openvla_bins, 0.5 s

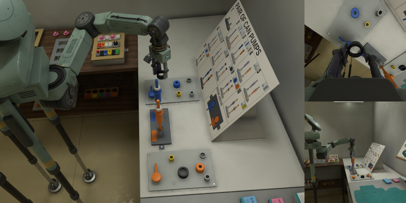R 41 -133 1250, 7 64 77, 68 54 -51, 43. Base. Camera 1053, -7 -64 -77

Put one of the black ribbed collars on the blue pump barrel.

114 123 35 128 128 128 79 128 128 128
